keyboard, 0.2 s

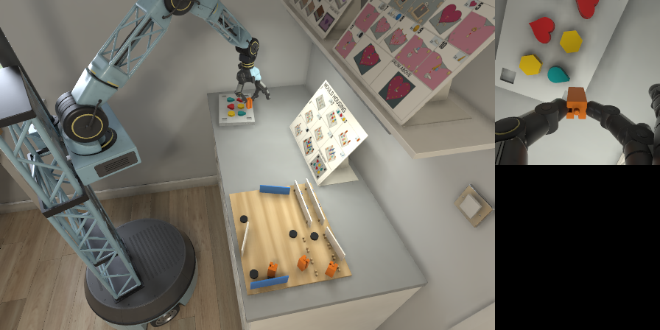R 18 837 1308, 5 100 2, 91 -5 40, 20, tips 0 -24 175, 30 100 175, 0 19 177, -30 95 176. Camera 966, 1 71 70, 100 -1 0

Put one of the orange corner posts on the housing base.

> a4 f1 w57 e6 x15
